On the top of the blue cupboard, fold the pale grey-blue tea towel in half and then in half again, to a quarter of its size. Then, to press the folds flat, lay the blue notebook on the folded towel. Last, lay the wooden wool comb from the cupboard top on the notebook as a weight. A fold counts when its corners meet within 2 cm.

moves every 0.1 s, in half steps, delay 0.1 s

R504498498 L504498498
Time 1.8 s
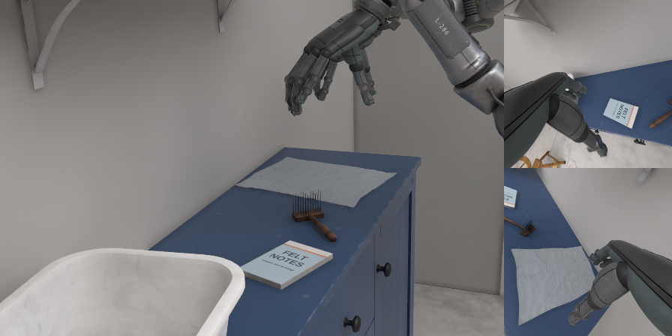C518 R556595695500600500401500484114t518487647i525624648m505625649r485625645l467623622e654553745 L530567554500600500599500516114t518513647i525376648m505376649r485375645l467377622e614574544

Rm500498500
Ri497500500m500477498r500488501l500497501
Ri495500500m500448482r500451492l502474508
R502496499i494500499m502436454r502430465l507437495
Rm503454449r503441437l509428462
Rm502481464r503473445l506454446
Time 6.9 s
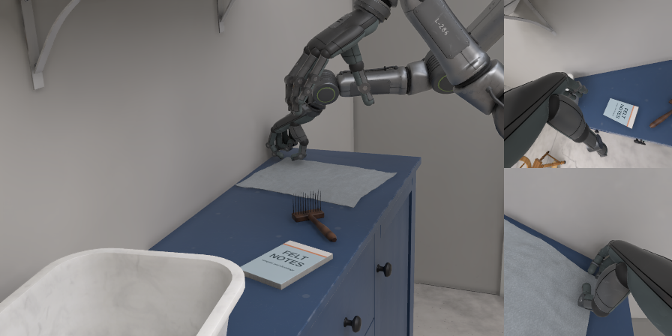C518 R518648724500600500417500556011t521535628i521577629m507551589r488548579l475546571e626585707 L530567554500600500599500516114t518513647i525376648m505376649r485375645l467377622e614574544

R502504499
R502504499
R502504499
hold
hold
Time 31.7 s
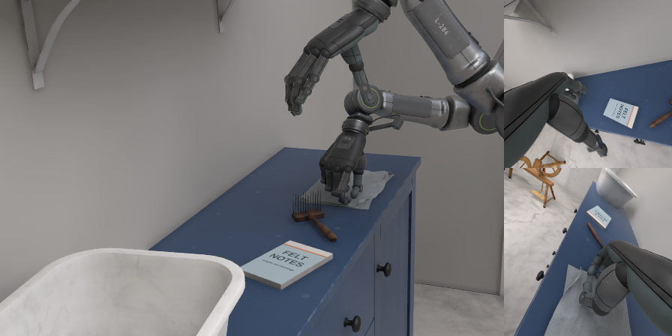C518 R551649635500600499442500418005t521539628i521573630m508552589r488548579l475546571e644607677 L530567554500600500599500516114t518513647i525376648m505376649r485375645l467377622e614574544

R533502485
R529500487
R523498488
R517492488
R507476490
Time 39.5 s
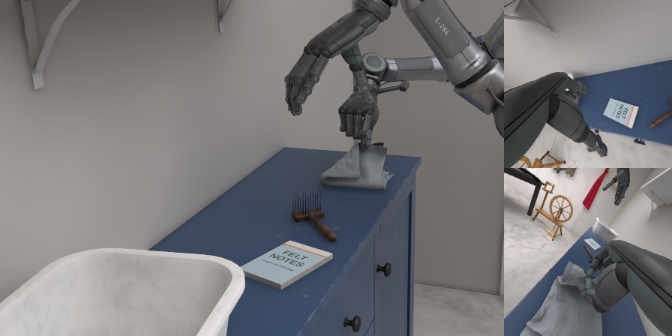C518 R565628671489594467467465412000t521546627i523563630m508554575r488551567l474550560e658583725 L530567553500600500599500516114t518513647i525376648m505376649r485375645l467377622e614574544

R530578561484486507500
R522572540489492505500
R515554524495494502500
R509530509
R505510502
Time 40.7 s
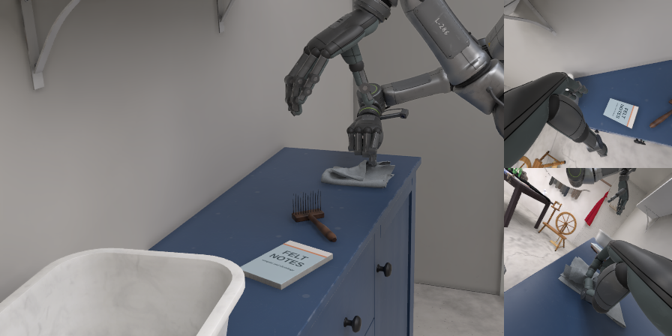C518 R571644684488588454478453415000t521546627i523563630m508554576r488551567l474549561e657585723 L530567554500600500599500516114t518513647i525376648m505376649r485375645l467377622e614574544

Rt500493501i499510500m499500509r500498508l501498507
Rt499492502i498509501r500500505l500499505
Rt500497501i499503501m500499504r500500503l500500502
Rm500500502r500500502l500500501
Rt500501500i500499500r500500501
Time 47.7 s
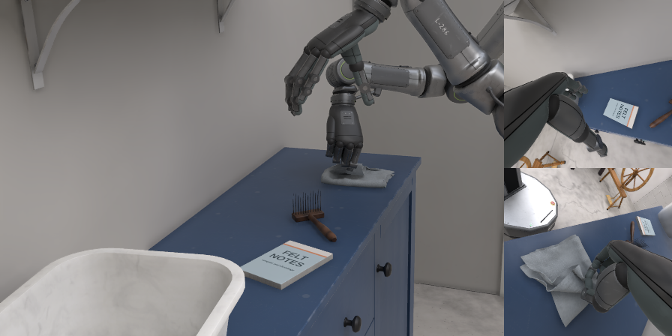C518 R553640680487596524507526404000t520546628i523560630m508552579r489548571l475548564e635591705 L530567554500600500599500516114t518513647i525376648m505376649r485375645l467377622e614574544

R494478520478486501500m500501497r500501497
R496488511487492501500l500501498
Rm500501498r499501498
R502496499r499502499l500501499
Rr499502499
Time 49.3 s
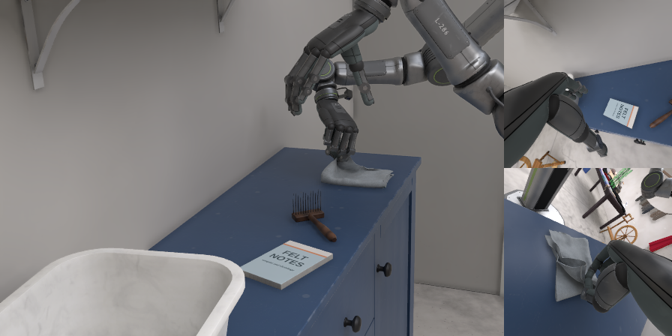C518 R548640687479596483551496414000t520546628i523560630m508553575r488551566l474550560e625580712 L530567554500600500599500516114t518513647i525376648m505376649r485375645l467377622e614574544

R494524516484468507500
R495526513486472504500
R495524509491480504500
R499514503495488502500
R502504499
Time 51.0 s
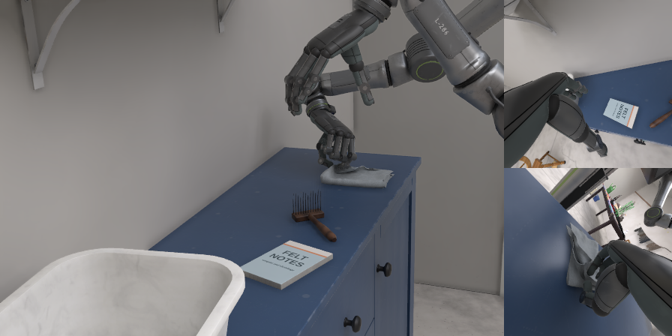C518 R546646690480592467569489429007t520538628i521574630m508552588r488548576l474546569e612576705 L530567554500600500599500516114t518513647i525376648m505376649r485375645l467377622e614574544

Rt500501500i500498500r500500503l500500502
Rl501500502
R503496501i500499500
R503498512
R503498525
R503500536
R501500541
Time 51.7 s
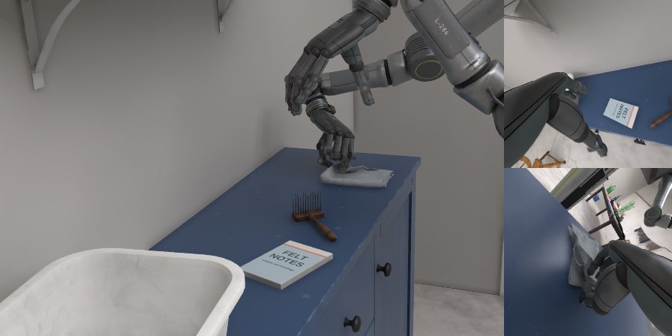C518 R546646692480592467569489429005t520539628i521573630m508552589r488548578l475546571e612575705 L530567553500600500599500516114t518513647i525376648m505376649r485375645l467377622e614574544

R502500543
R502498543
R506488537504506498500
R510474533507514497500
R517462523512524492500
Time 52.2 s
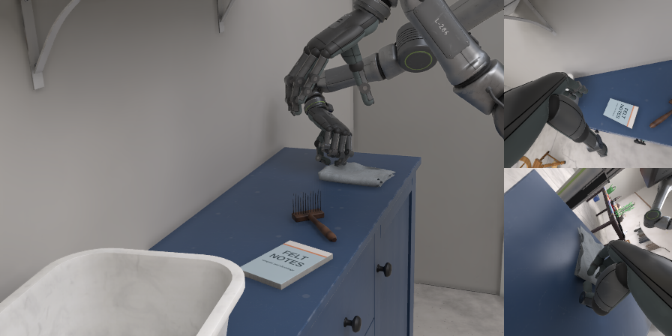C518 R546647701480592467569489428005t520539628i521573630m508552589r488548578l475546571e606568706 L530567554500600500599500516114t518513647i525376648m505376649r485375645l467377622e614574544

R522452514514528492500
R528452503511534491500
R534456493508538490500
R543466483506542489500
R548476476501544488500
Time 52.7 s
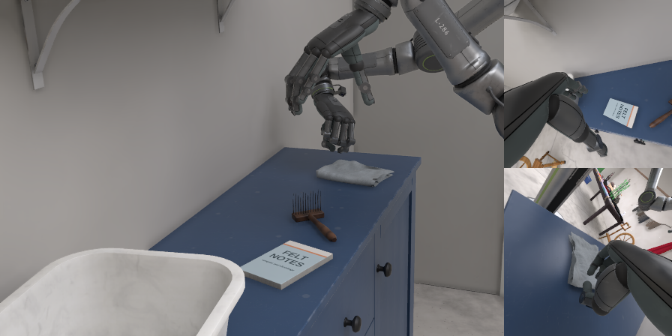C518 R551638705481596481548492413005t520539628i521573630m508552589r488548578l475546571e626573720 L530567554500600500599500516114t518513647i525376648m505376649r485375645l467377622e614574544

R551484473499546487500
R552490470499546487500
R552492470499546487500
R552496470499544487500
R551496473499544487500
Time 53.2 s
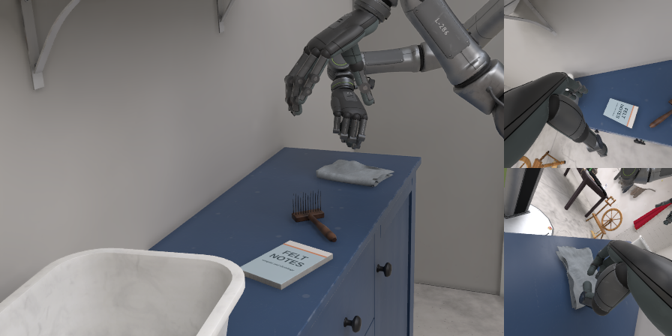C518 R560635700484598488519491402005t520539628i521573630m508552589r488548578l475546571e642575727 L530567554500600500599500515114t518513647i525376648m505376649r485375645l467377622e614574544

R551498473499544487500
R551498473499546487500
R551502473499546487500
R551504473499544487500
R548506474499540487500
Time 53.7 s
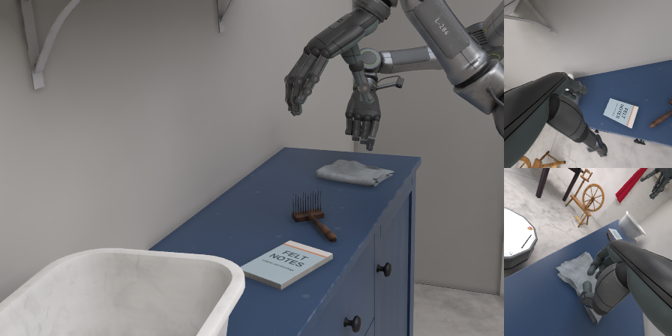C518 R573636694492599493480491402005t520539628i521573630m508552589r488548578l475546571e662575733 L530567554500600500599500515114t518513647i525376648m505376649r485375645l467377622e614574544

R540506478500536489500
R531504482499528494500
R522502486500518496500
R512500492
hold
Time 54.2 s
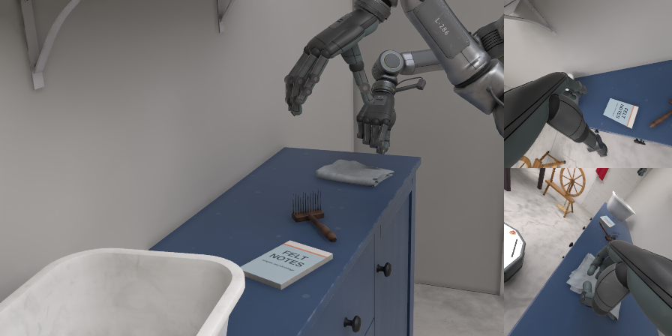C518 R580637691497600494459493409005t520539628i521573630m508552589r488548578l475546571e670575734 L530567554500600500599500516114t518513647i525376648m505376649r485375645l467377622e614574544

hold
R504516500t500498500i500502500
R507534501t500495500i499505500
R508552503t500495500
R507558501
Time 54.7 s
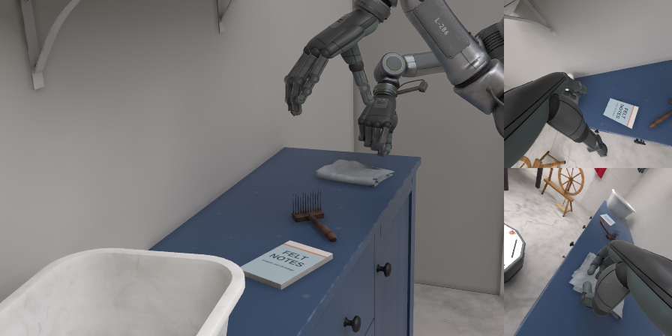C518 R581641691497600494458493409010t520536628i521576630m508552589r488548578l475546571e671578732 L530567554500600500599500516114t518513647i525376648m505376649r485375645l467377622e614574544

R504554500i500501500
R504544498
R502524499
R502510499
hold
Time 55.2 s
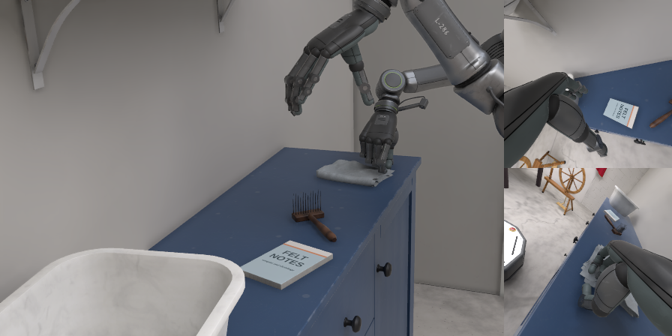C518 R581650691497600493458493409012t520534628i521577629m508552589r488548578l475546571e671583727 L530567553500600500599500516114t518513647i525376648m505376649r485375645l467377622e614574544

Rt500499500
hold
Rt500501501i500499501
R504502498t500504501i500496501
R503500497
R501502493t500504500i500496501
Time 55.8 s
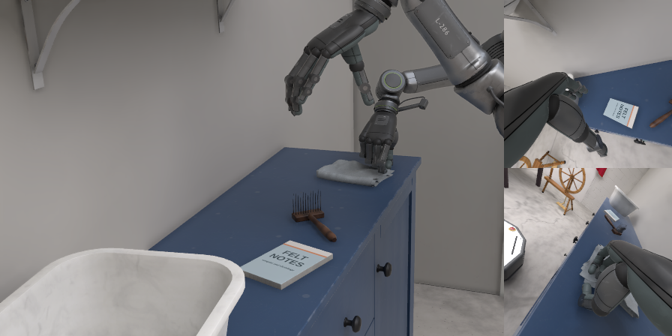C518 R581650691497600493458493409009t520536628i521575629m508552589r488548579l475546571e671583727 L530567553500600500599500516114t518513647i525376648m505376649r485375645l467377622e614574544

R499502494i500496501
R499500494i500496501
R501500493t500502500i500496501
R501502493t500502500i500496501
R501502493t500504500i500496501
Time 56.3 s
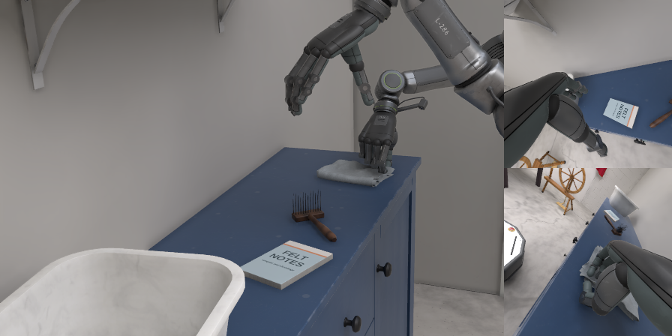C518 R580650689497600493458493409002t521540628i522568629m508552589r488548578l475546571e671584726 L530567553500600500599500516114t518513647i525376648m505376649r485375645l467377622e614574544

R501500493t500504500i500496501
R501500493t500504500i500496501
R502502495t500504500i500496501
Rt500504500i500496500
Rt500504500i500496500
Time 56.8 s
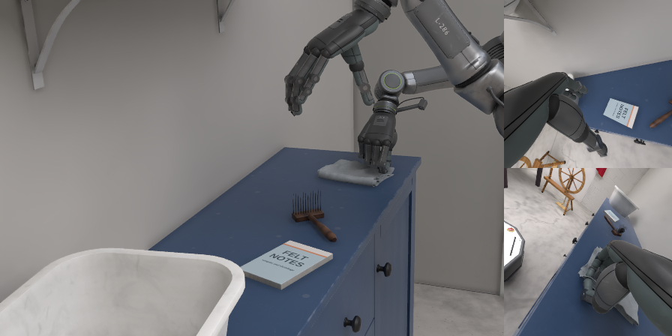C518 R579650688497600493458493409000t520545628i522563630m508552589r488548579l475546571e670584726 L530567553500600500599500515114t518513647i525376648m505376649r485375645l467377622e614574544

Rt501504498i501496498m499500499
Rt502513493i503488493m500500497r500500497l500501498
Rt503521487i504481487m500500496l501500497
Rt504523486i505479486m500500496r500500496l501500497
Rt503522486m500500496r500500497l501501497
R501496497m500500496r500500497l501500497
R497484493500502500500m500500496r500500497l500500497
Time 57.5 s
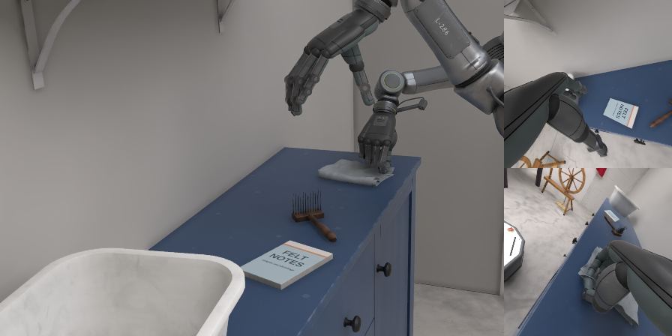C518 R579650688497600493458493409000t521546628i523562629m508552583r488548574l475547567e670584726 L530567553500600500599500516114t518513647i525376648m505376649r485375645l467377622e614574544

R490468487m500500496r500500497l500500497
R482452480500504500500m500500496r500501497l500500497
R477446473500508500500m500500497r500501497l500501497
R474448468500512500500m500501497r499501497
R474456468500512500500
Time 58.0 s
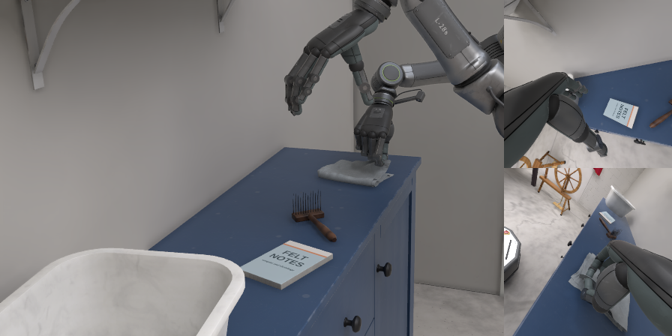C518 R576643684497600493455493411000t521546628i523562629m508552577r489549569l475548562e668583727 L530567554500600500599500515114t518513647i525376648m505376649r485375645l467377622e614574544

R478464470500512500500m500501498r499501498l500501499
R483474477500510500500r500502499
R492484486r500502499l500501499
Rr500502499
Rl500501500
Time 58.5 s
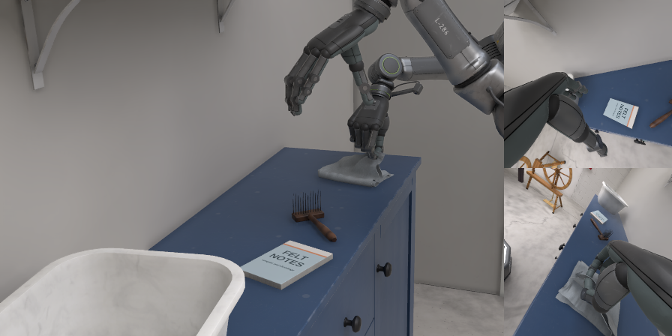C518 R572637680497600494449493414000t521546628i523562629m508553575r488551567l474549561e665583726 L530567553500600500599500516114t518513647i525376648m505376649r485375645l467377622e614574544

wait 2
R510516498495502504500
R516536497492506506500
R523550498490506507500
R524548500492506506500
R524542505
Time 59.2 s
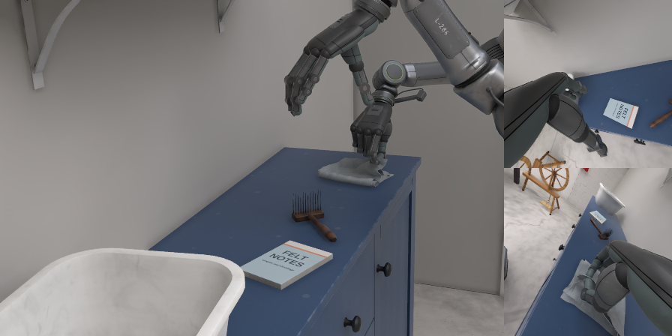C518 R573642679494599490447488416000t521546628i523562629m508553575r488552567l474550561e669585725 L530567554500600500599500515114t518513647i525376648m505376649r485375645l467377622e614574544

R520532504
R515520504
hold
hold
hold
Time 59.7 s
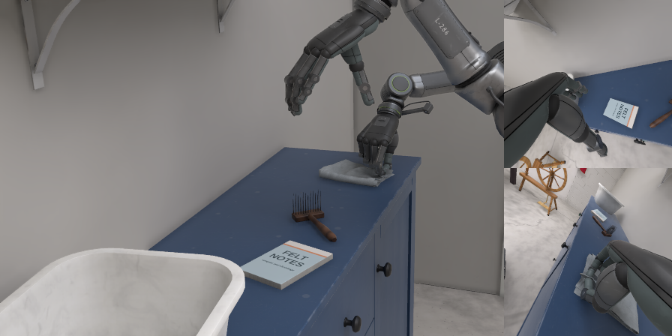C518 R577649680493599488446486417000t521546628i523562629m508553575r488552567l474550561e674587723 L530567553500600500599500516114t518513647i525376648m505376649r485375645l467377622e614574544

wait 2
Rt502516490i503487490m500500502r500499502l501499502
Rt501504497i501500497m500500505r500498503l501499504
Rt500495500i499509500m500497510r500497510l501496507
Rt500493501i498510501m499499510l501498508
Rt500491501i498510501m499500508
Rt500496501i499504501m500500503r500500503l500500502
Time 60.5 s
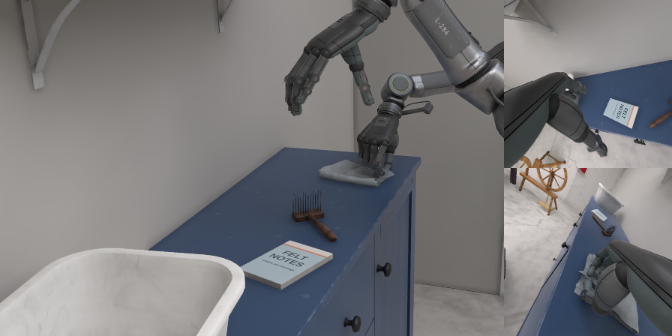C518 R577649680493599488446486417002t521541628i521571629m507551585r488548576l475546569e674587723 L530567554500600500599500516114t518513647i525376648m505376649r485375645l467377622e614574544

Rt500499500m500500502l500500501
Rt500501500i500499500
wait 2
R508496507
R514496516
R518496525
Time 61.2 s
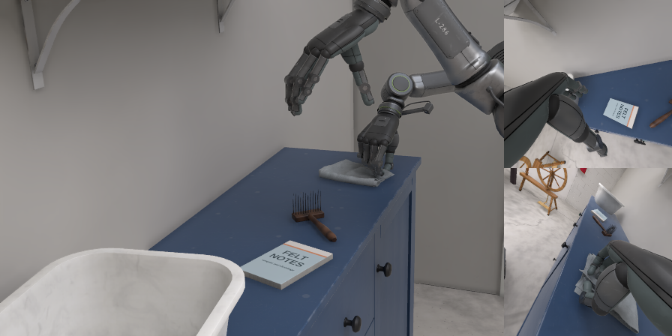C518 R578648681492599488446486417005t521539628i521573630m507552588r488548578l474547571e675586724 L530567553500600500599500516114t518513647i525376648m505376649r485375645l467377622e614574544

R520494526
R520482524
R518464520
R511442515
R509430511
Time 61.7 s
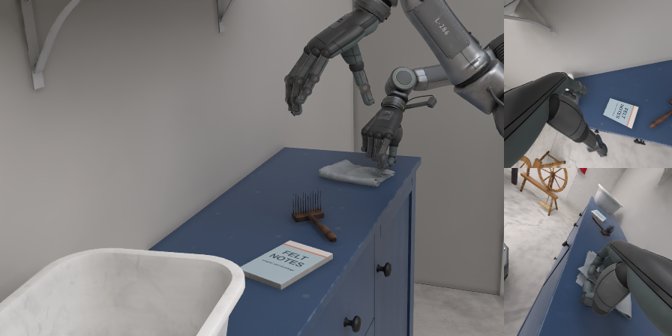C518 R581643687492599488446486417005t521539628i521573630m507552588r488548578l474547571e678580730 L530567554500600500599500516114t518513647i525376648m505376649r485375645l467377622e614574544

R507434506
R505446502
R504468500
hold
hold
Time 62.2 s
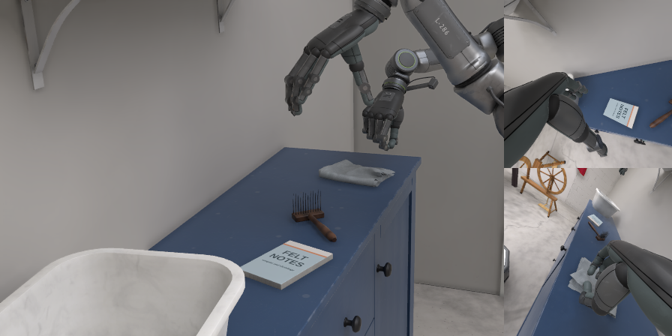C518 R582634688492599488446486417005t521539628i521573630m507552588r488548578l474547571e678572737 L530567554500600500599500516114t518513647i525376648m505376649r485375645l467377622e614574544

hold
R500502500497502508500t500497500i500502500
R497506503493506514500t500495500i500505500
R494512505489510525500t500495500
R493516508487514530500
R491520509485516535500
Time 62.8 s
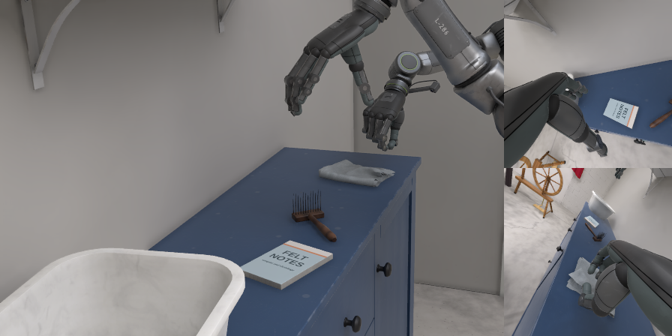C518 R581635688485598485445479419012t521535628i521577630m507552588r488548578l474547571e681572737 L530567554500600500599500515114t518513647i525376648m505376649r485375645l467377622e614574544

R489522509485518535500
R487528506487516534500
R487536501487514530500
R491540495492510521500
R494536492
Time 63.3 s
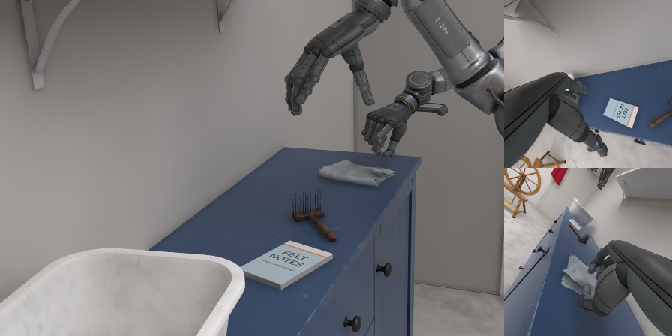C518 R576641689458588477444455430013t521534628i521578630m507552588r488548578l474547571e691580729 L530567554500600500599500516114t518513647i525376648m505376649r485375645l467377622e614574544

R497522493
hold
hold
R504498498
hold
R503498497
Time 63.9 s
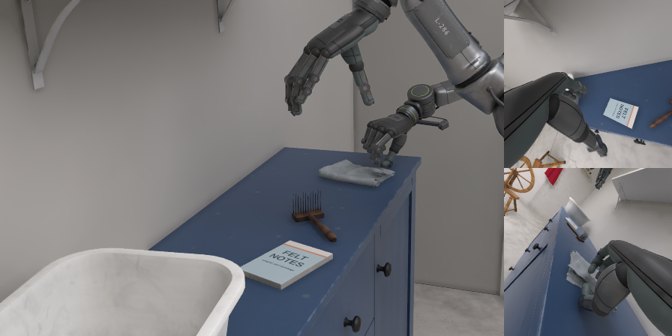C518 R575645689455586477444453431013t521534628i521578630m507552588r488548578l474547571e691583726 L530567554500600500599500515114t518513647i525376648m505376649r485375645l467377622e614574544

R504494485503500497500
R507494473505498491500
R510494465508498488500
R510498465508498488500
R507506473
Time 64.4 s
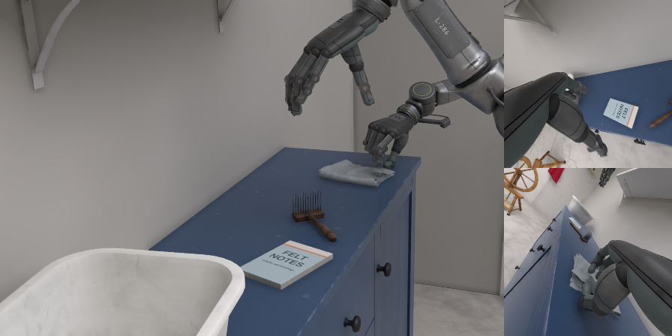C518 R577645684461590480442459429013t521534628i521578630m507552588r488548578l474547571e691584725 L530567553500600500599500516114t518513647i525376648m505376649r485375645l467377622e614574544

R503512483
R500510491
hold
hold
hold
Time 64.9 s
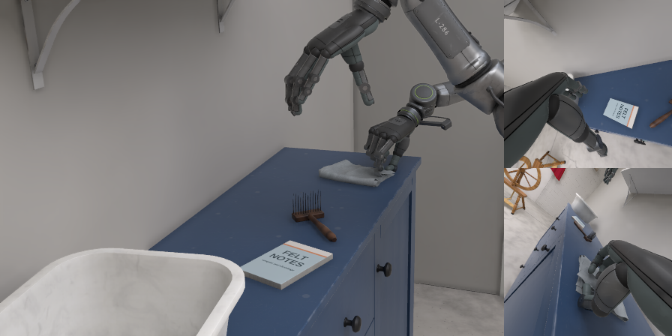C518 R577647682462591481442461429013t521534628i521578630m507552588r488548578l474547571e690586723 L530567554500600500599500515114t518513647i525376648m505376649r485375645l467377622e614574544

R501500497t500502500i500498500
R500500496t500505500i500495500
R498500495i500495500
R498500495i500495500
R498500495i500495500
R499502494i501495500
R499502494t500502500i501495500
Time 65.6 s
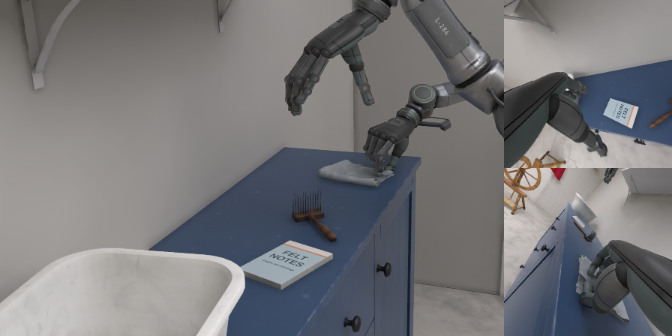C518 R576647681462591481442461429005t521539628i521572630m507552588r488548578l474547571e690587722 L530567554500600500599500516114t518513647i525376648m505376649r485375645l467377622e614574544

R499502494t500503500i501494500
R498502495t500504500i500495500
R498502495t500504500i500494500
Rt500504500i500494499
R500500496t501504500i501494499
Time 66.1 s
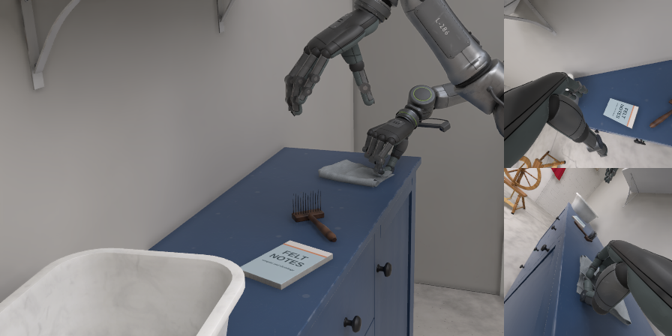C518 R576648680462591481442461429000t520543628i522564631m507552588r488548578l474547571e689588721 L530567553500600500599500516114t518513647i525376648m505376649r485375645l467377622e614574544

Rt501504500i501495498
Rt501505500
Rt501504498i501495497
Rt502513493i503487491m500500497r500500497l501500498
Rt503520487i504480485m500500496l501501497
Rt503517490i504483488r500500496
R503498501m500500496r500500497l501501497
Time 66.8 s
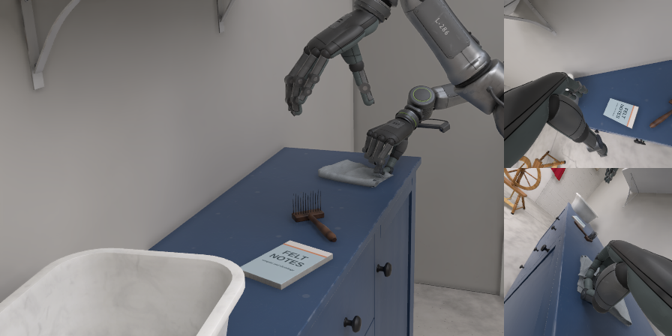C518 R575648680462591481442461429000t520546628i522562631m507552586r488548576l475547569e689588721 L530567553500600500599500516114t518513647i525376648m505376649r485375645l467377622e614574544

R505496506m500500496r500500497l501501497
R508494512t503518489i504482487m500500496r500500497
R511494515m500500496r500501497l500500497
R511494515m500500496r500501497l500500497
Rt503519488i504481486r500501497
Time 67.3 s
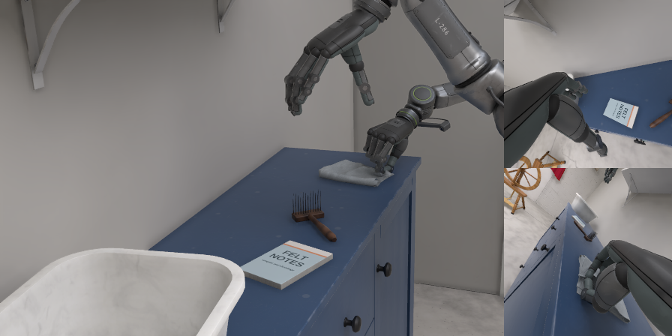C518 R576648682462591481442461429000t521546628i523561630m508552579r488549571l475548564e690586723 L530567554500600500599500516114t518513647i525376648m505376649r485375645l467377622e614574544

R504496505m500501497r499501497l500501498
Rt503520488l500501498
Ri504480485m500501498r499501498
Rt503521487m500501499r500502498l500501499
hold
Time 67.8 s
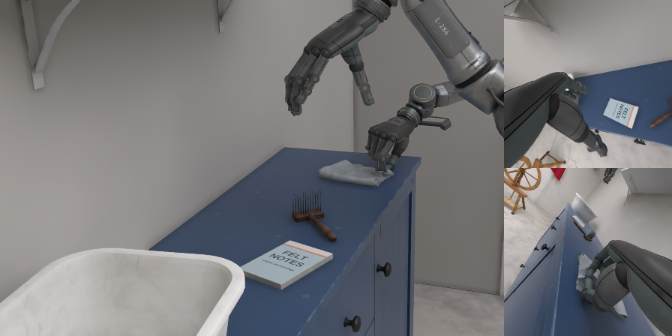C518 R577647683462591481442461429000t521546628i523561630m508553575r488550567l474549561e690586723 L530567554500600500599500516114t518513647i525376648m505376649r485375645l467377622e614574544

Ri504479484
hold
Rt503522486
Ri505478483
R506494504
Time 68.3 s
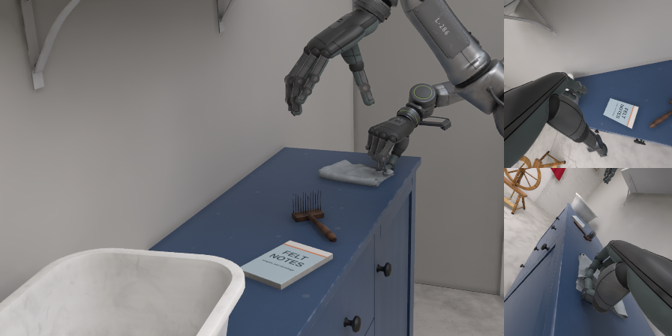C518 R577647683462591481442461429000t521546628i523561630m508554575r488551566l474550560e690586723 L530567554500600500599500516114t518513647i525376648m505376649r485375645l467377622e614574544

R511490510
R516492517
R517498519
R512506512
R504512500
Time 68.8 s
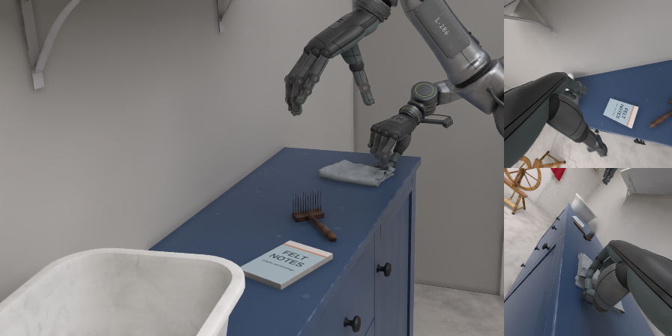C518 R579647686462591481442461429000t521546628i522561630m508554575r488551566l474550560e692584725 L530567554500600500599500516114t518513647i525376648m505376649r485375645l467377622e614574544

R499510492
hold
hold
R501500497
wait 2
R503498501t503522486i505479484
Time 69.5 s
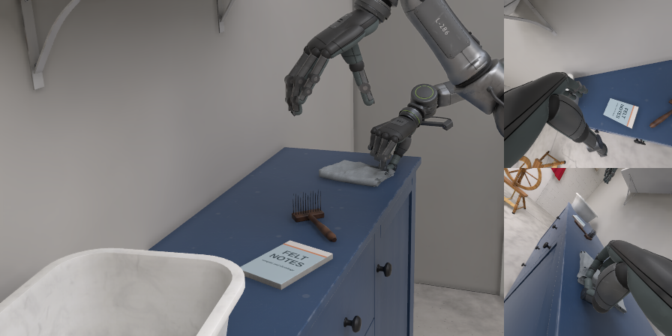C518 R579648685462591481442461429000t521546628i522561630m508554575r488551566l474550560e692585724 L530567554500600500599500516114t518513647i525376648m505376649r485375645l467377622e614574544

R505498502t502516490i503486489m500500502r500499502l501499502
R506498504t501503497i501500496m500499505r500498504l501498505
R506496504t500494500i499510499m500497510r500497509l502496507
R507494506t499492501i498512500m500499510r500498506l501498508
R507492506t499491501i498511501m500498505l500499505
R506482504t499493501i499504501m500500503r500500502l500500503
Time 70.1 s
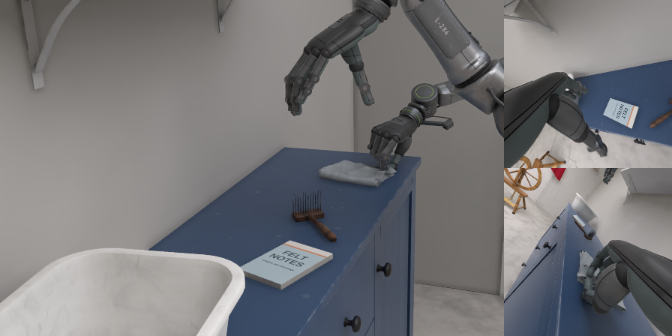C518 R580648686462591481442461429000t521543627i522569629m508551584r488548574l475546568e692584725 L530567554500600500599500516114t518513647i525376648m505376649r485375645l467377622e614574544

R505470502m500500503r500500502
R507458506t500499500i500499500m500501502r500500502
R510452508t501502500r500500503
R513454509
R512462508
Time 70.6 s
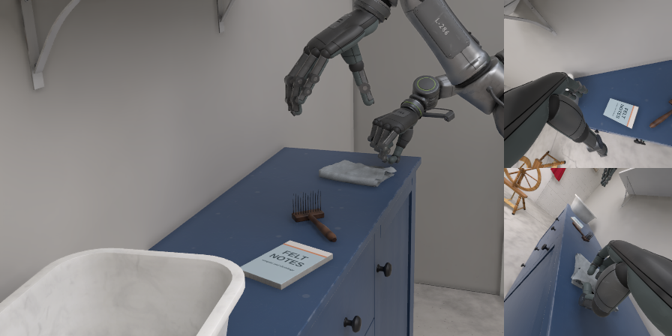C518 R581642688462591481442461429008t520537628i521574630m508551588r488548577l475546571e693579730 L530567554500600500599500515114t518513647i525376648m505376649r485375645l467377622e614574544

Rt500501500
R504488500
hold
hold
hold
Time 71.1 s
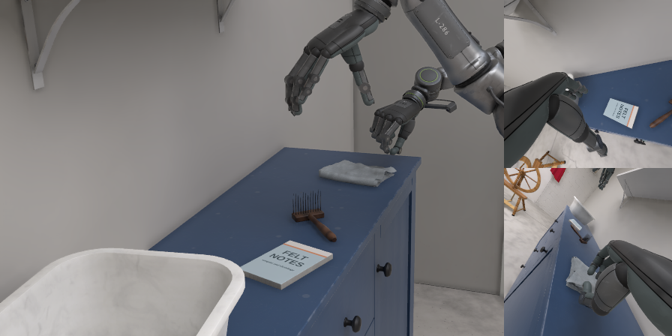C518 R582637689462591481442461429006t521539628i521574630m508552588r488548579l475546571e694574734 L530567554500600500599500516114t518513647i525376648m505376649r485375645l467377622e614574544

R506510493502510495500
R508520488502520490500
R512530482501530487500
R511530480502534486500
R507534481501530488500
